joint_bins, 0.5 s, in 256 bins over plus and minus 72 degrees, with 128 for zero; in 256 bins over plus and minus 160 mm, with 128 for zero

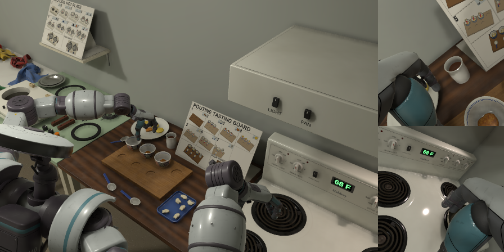R joints 109 122 -55 132 -100 92 -121, 341 -638 327, -1 0 -100, 63 -78 0, 119, tips 21 -14 152, 30 130 154, 6 130 155. L joints 119 37 -96 94 69 -57 42, 837 60 114, -1 1 -100, -92 39 1, 56, tips 22 -4 153, 22 -106 154, 9 -54 93. Torso joints 454. Camera -456 -780 1248, 74 34 -58, 41 -91 -1

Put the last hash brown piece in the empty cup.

128 128 128 128 128 128 128 255 128 128 128 128 128 128 128 128 128 117 118 137 82 165 138 50 64 130 115 112 130 137 115 128 128 128 128
